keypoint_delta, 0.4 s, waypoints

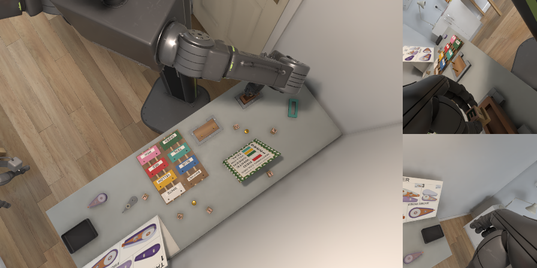R -462 598 -48, 0 100 0, -42 0 -91, 81, tips 13 -10 103, 18 89 104, 3 90 105, -11 90 102, -24 88 86. L 251 1085 368, 9 99 -15, 82 1 57, 17, tips 12 -26 104, 20 -55 105, 5 -55 105, -9 -36 47, -18 -35 42. Base. Camera 1162, 1 99 14, 100 -1 0

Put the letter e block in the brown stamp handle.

R500500500499501499499500499 L505511502491499492515499508t501483494i499508497m500509497r501501501l501501501 B500500500
